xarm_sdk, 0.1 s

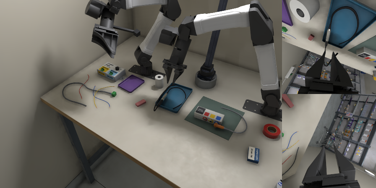R 285 -306 242, 81 39 -45, 19 54 82, 27. L 182 -96 99, 56 -8 -83, -9 98 -16, 21. Camera 899 257 740, -61 -44 -66, -53 84 -7
right.set_servo_cartesian([285.5, -305.8, 241.7, 118.6, 21.0, 126.9])
right.set_gripper_position(312)
left.set_servo_cartesian([181.9, -96.5, 99.4, -169.4, 32.7, -169.2])
left.set_gripper_position(235)

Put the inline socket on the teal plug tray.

right.set_servo_cartesian([285.5, -305.7, 241.6, 118.7, 20.8, 126.9])
left.set_servo_cartesian([177.7, -80.2, 119.6, -166.1, 32.1, -167.6])
